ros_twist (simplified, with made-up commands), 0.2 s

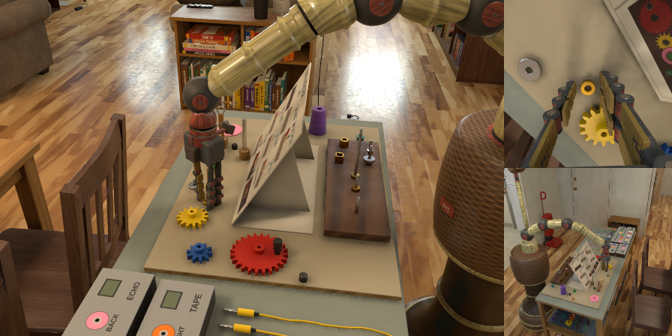R 804 -117 33, 0 0 -100, -61 79 0, 35. Base. Camera 886 885 751, -16 -83 -53, -98 19 0

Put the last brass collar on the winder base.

twist: {linear: {x: 0.000, y: 0.000, z: 0.000}, angular: {x: 0.00, y: 0.00, z: 0.00}}
gripper: {position: 0.016}
cmd_vel: {linear: {x: 0.000, y: 0.000}, angular: {z: 0.00}}
